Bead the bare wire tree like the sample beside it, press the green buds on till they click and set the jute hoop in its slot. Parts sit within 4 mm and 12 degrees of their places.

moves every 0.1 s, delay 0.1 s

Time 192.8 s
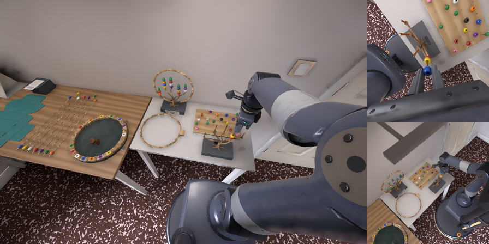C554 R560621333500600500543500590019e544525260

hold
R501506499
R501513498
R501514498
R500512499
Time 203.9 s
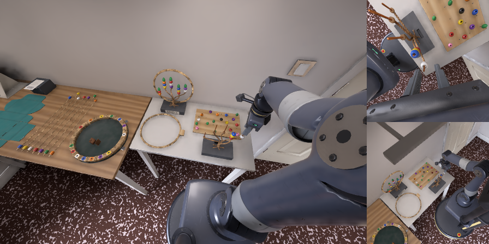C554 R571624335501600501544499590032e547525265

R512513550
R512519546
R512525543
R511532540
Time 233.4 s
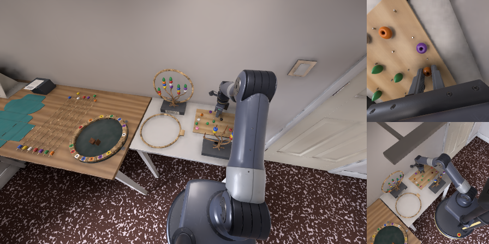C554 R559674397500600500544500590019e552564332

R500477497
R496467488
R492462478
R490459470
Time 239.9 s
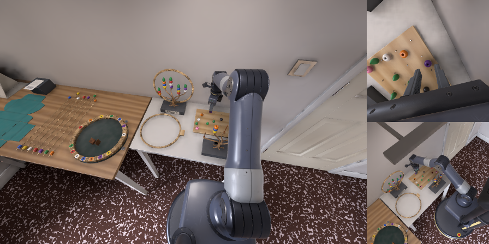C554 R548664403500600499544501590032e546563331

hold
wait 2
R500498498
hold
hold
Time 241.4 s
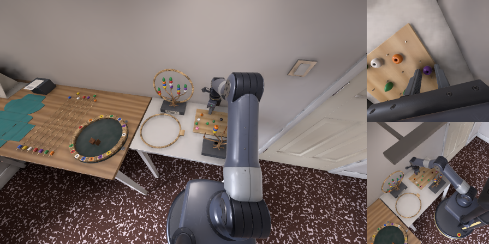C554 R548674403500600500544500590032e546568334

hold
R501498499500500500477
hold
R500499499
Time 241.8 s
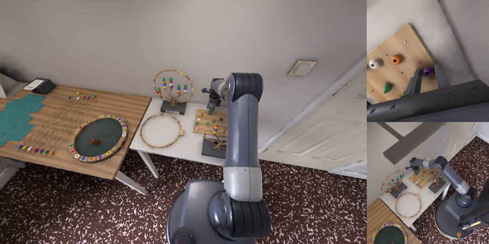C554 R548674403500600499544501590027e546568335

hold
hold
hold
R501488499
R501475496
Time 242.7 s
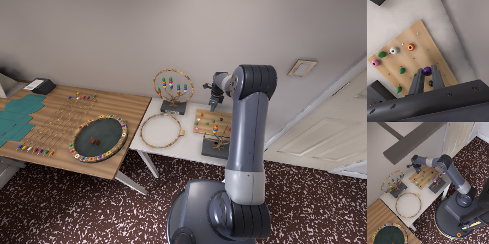C554 R548658395500600500544500590019e546557326

R501459460
R501458459
R500458459
R500458459
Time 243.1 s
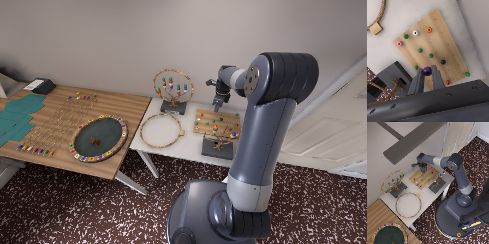C554 R548640378500600500544500590019e546541308

R501459457
R501461456
R501463454
R500467454
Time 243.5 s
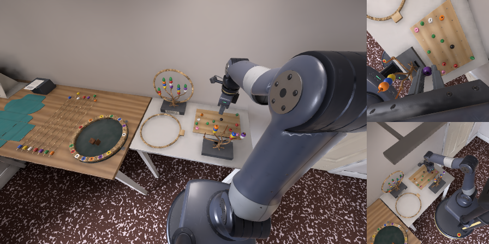C554 R548623359500600500544500590019e545530286

R500470452
R501475453
R501482462
R501488473
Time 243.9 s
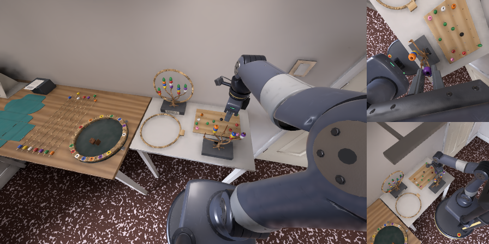C554 R548611339500600500544500590019e544525263

R501494487
hold
R500500500
hold
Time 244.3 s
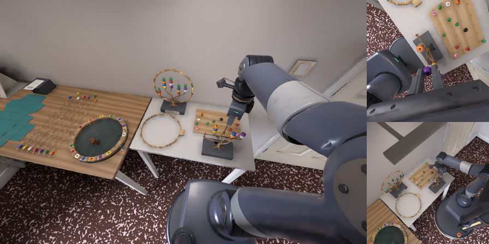C554 R549609334500600500544501590019e544525255

hold
hold
R501500501
hold
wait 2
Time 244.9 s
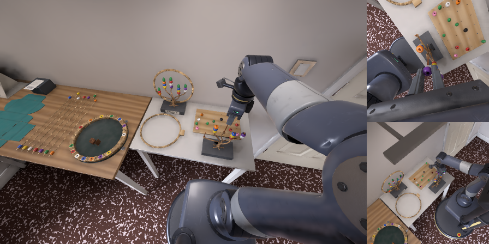C554 R549609334500600499544501590019e544525255

R501507500
R501514500
R501515500
R501514499
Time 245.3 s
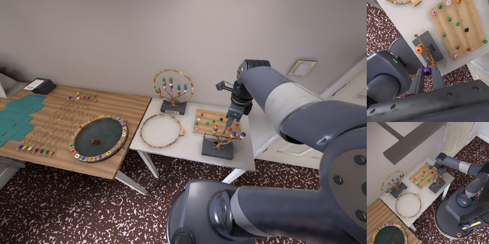C554 R549613334500600499544501590019e544525257

R501514499
R501516499
R501521500
R501526500
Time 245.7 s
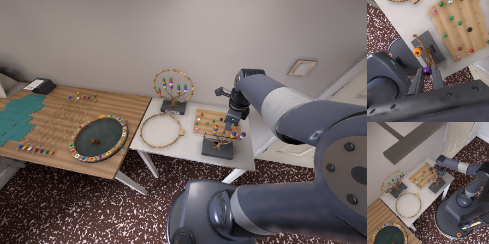C554 R549620334499600500544501590019e544525259

R501526499
R501521499
R501511499
R501503499
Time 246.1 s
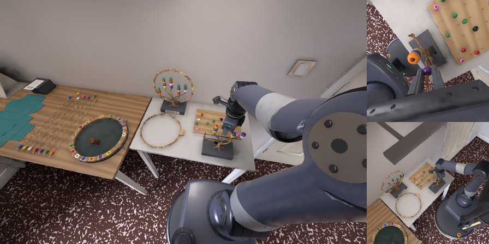C554 R549630334500600499544501590019e545525265

hold
hold
R501500500500500500513
hold
hold
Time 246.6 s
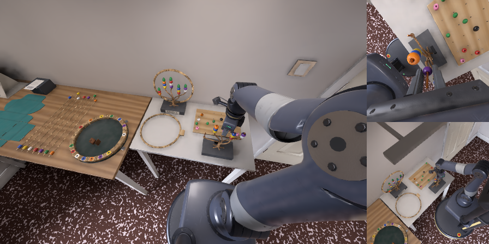C554 R549630334500600500544501590027e545525265

hold
R500494500
R500485500
R500474499
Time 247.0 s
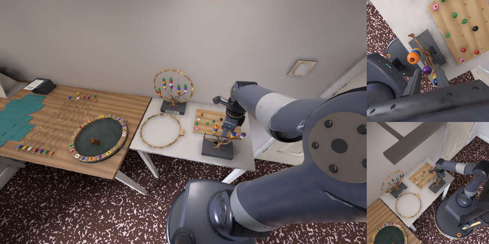C554 R549629334500600500544501590032e545525265

R500464499
R499464508500502500500
R496474524500505500500
R493489537500509500500
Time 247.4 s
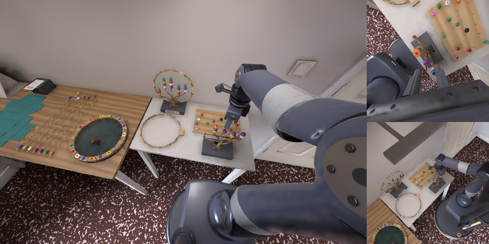C554 R548614337500600500546500589032e544525259

R490504546500512500500
R487515547500513500500
R486524544500514500500
R485531539500514500500
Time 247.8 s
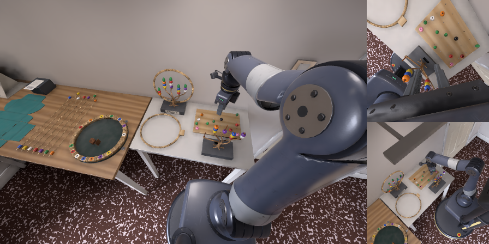C554 R543617356500600499561501579032e544527276

R485537534501514500500
R485541529501513500500
R485544524501513500500
R485546522501513500500
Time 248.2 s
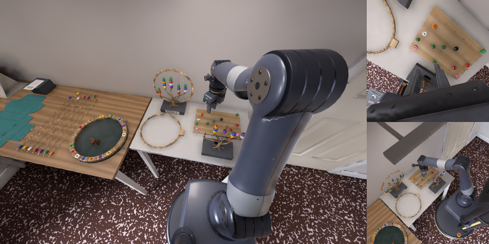C554 R536634371500600499576501565032e542534296

R485545522501512500500
R485544522501512500500
R486542521501512500500
R489536517500510500500
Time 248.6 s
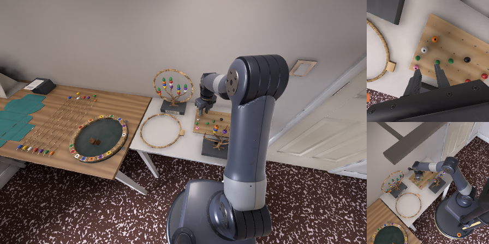C554 R530654381500600500587500549032e538544313

R492526512500507500500
R495515507501504501500
hold
hold
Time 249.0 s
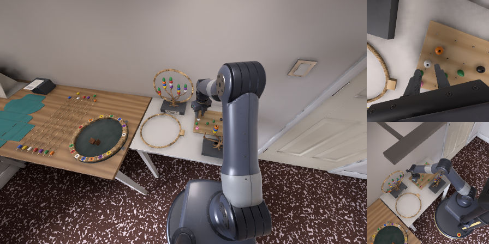C554 R526664386500600500591500541032e535553322

hold
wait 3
R501499498
hold
hold
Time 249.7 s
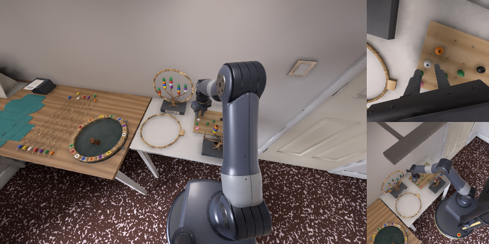C554 R526664386500600500591500541032e535552322

hold
R501505499
R500513499
R500517499
R500517499
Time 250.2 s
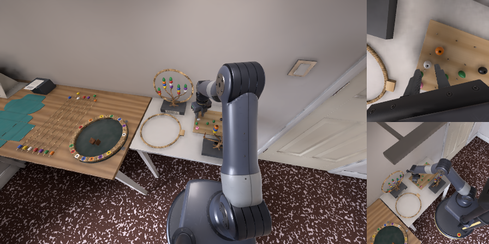C554 R526666386500600500591500541032e535554323

R501515499
R501513499
R501507499
hold
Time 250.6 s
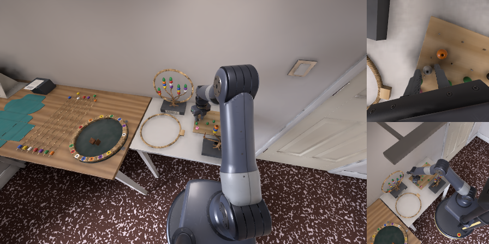C554 R526673386500600500591500541032e535557326

hold
R500499499500500500477
hold
hold
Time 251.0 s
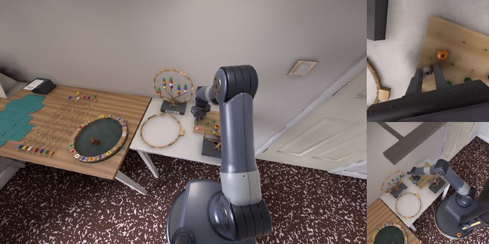C554 R526674386500600500591500541022e534558326

hold
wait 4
R501489499
R501478497
R505467490500496500500
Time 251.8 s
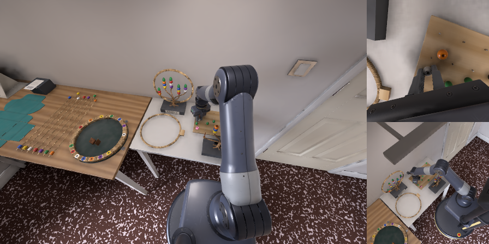C554 R526673386500600500591500541019e535557326

R508461482500492500500
R511458475500490500500
R513458471500488500500
R513458469499487500500
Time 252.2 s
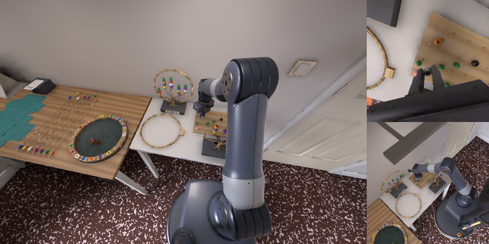C554 R529657379500600500587500550019e537545314

R513458469499487500500
R514458469500487500500
R514459469500487500500
R514459468499487500500
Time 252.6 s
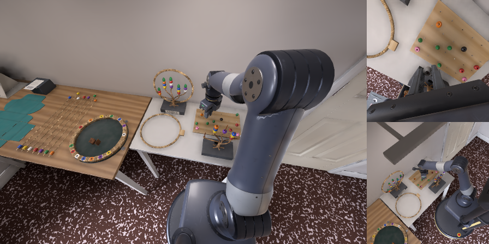C554 R535639366500600500575500566019e541534296

R514461467499487500500
R515463466500487500500
R516465464500487500500
R516469463499488500500
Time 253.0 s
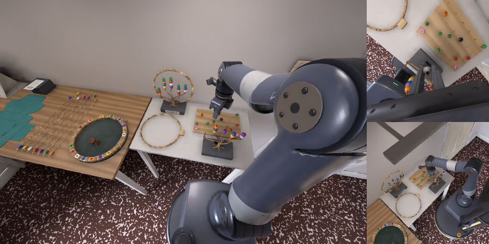C554 R541621351500600501560500580019e543527276

R516474464499489500500
R513481472500491500500
R509488480500494500500
R505495490499497499500
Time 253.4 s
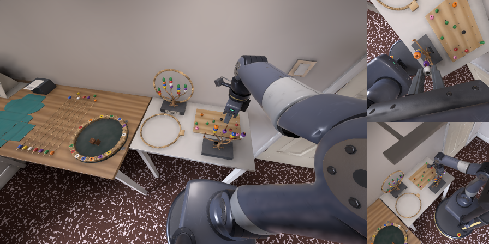C554 R547610337499600501546500589019e544525258

hold
hold
hold
hold
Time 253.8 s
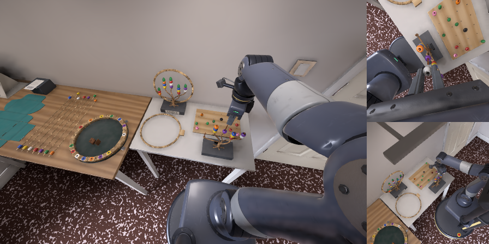C554 R549609334500600500544500590019e544525255

hold
R500500501
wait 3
R501507499
R501514499
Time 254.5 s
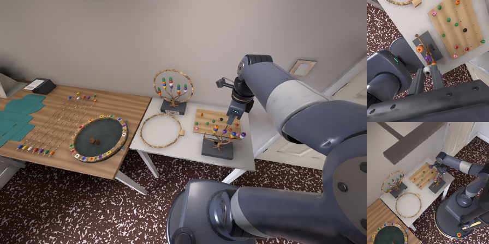C554 R548609334500600500544500590019e544525255

R501516499
R500515500
R500517500
R500520500
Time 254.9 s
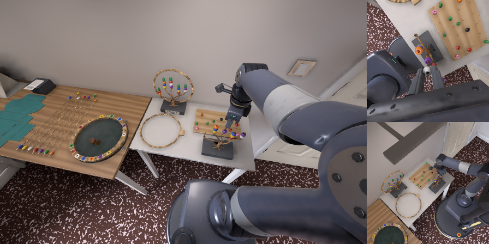C554 R549615334500600500544500590019e544525258

R501521500
R501520499
R500512499
hold
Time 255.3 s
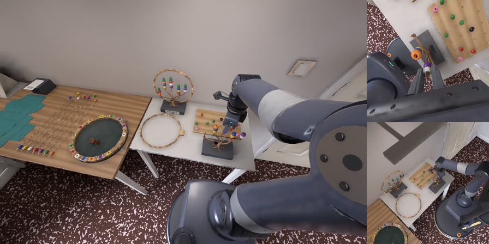C554 R549625334500600500544500590019e544525262

R501500500
hold
R501499500500500500513
hold
hold
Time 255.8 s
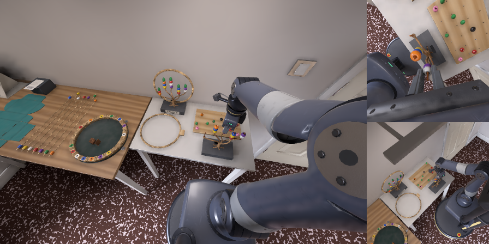C554 R549626334500600500544500590020e544525263

hold
R500498500
R500489500
R500478500
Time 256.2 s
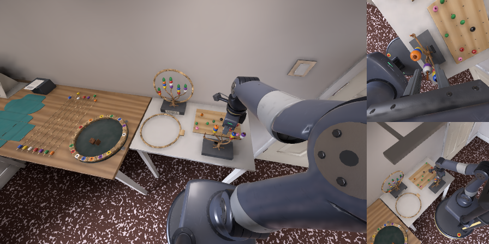C554 R549625334500600500544500590032e544525262

R502467504500501500500
R505464512500503500500
R513480526500507501500
R522503538500511501500
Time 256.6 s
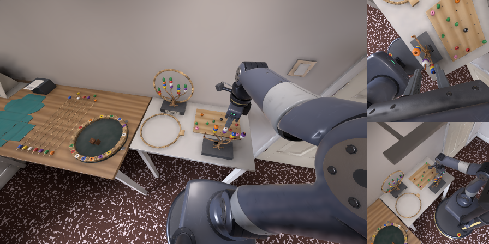C554 R549612337500600500545500589032e544525259

R527524537500512500500
R529536531500511499500
R529542525500510499500
R529545523500510500500
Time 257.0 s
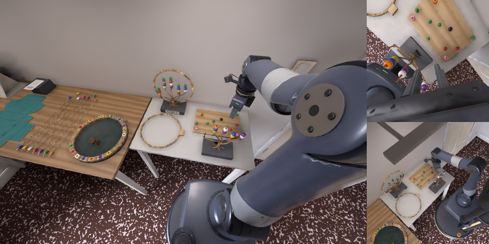C554 R560620352500600500560500580032e547527277

R528544522501510500500
R528545522501510500500
R528545522501509499500
R528545522501509499500
